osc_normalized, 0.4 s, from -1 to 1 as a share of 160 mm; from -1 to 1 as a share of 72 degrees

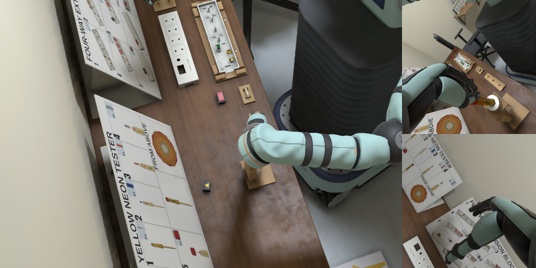R 517 -180 1168, 0 0 -100, 100 0 0, 81, tips 13 -10 103, 18 89 104, 3 90 105. L 523 174 996, 0 -1 -100, 47 88 -1, 3, tips 18 -34 103, 20 -49 105, 5 -50 105. Base. Camera 922 690 2380, -19 -39 -90, -82 56 -7

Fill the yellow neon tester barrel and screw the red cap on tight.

[0.003, -0.002, -0.002, 0.000, 0.000, 0.000, -1.00, 0.000, 0.000, 0.000, 0.000, 0.000, 0.000, 0.000, 0.000, 0.000, 0.003, -0.001, -0.001, 0.000, 0.000, 0.000, 0.27, -0.017, 0.058, 0.002, 0.000, -0.022, 0.001, 0.000, -0.021, 0.006, 0.000, 0.000, 0.000]
